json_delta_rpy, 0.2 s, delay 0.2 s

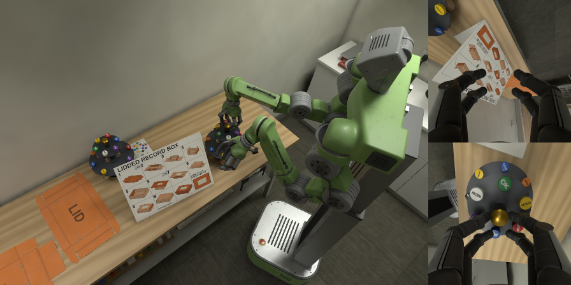R 531 -37 223, 0 0 -100, 97 -24 0, 26, tips 18 -20 147, 18 21 147, -18 18 147, -18 -19 146. L 438 238 310, 47 30 -83, -55 84 0, 46, tips 19 31 147, 18 -31 146, -18 -31 147, -18 31 146. Base. Camera 174 880 1324, 27 -55 -79, -88 -48 4

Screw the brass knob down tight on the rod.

{"right": {"position": {"x": -3.0, "y": 1.1, "z": 0.0}, "rotation": {"roll": 0.0, "pitch": 0.0, "yaw": -10.5}, "grip": 0.06, "thumb": {"thumb_x": -0.1, "thumb_y": 18.8, "thumb_z": -10.5}, "index": {"index_x": 0.0, "index_y": -27.1, "index_z": -17.4}, "middle": {"middle_x": 0.0, "middle_y": -26.5, "middle_z": -16.7}, "ring": {"ring_x": 0.0, "ring_y": 26.5, "ring_z": -15.7}}}
